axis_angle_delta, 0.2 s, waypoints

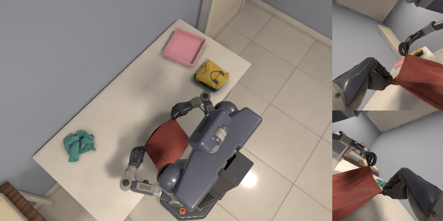R 338 -146 195, 26 66 -70, 27 65 71, 0, tips 13 38 126, 20 48 125, 3 49 126, -12 47 121, -28 49 109. L 339 137 197, 26 -67 -70, -25 65 -71, 0, tips 14 -41 124, 21 -48 125, 4 -50 126, -13 -47 122, -28 -49 109. Base. Camera -15 397 1747, 25 -32 -91, -76 -65 2

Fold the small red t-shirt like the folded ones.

right position: 3.2 0.1 -1.1; rotation: -0.95 0.10 0.30 1.7; thumb: 0.3 2.3 -0.8; index: -0.1 -1.0 -0.4; middle: 0.1 -0.5 -0.3; ring: 0.0 0.0 0.0; little: 0.0 0.1 0.0
left position: 3.2 0.1 -1.0; rotation: 0.95 0.30 0.00 1.5; gripper: 0.0; thumb: 0.3 -1.4 -0.5; index: -0.1 0.8 -0.3; middle: 0.1 0.5 -0.2; ring: 0.0 0.0 0.0; little: 0.0 0.0 0.0
base: 0.0 0.0 0.0
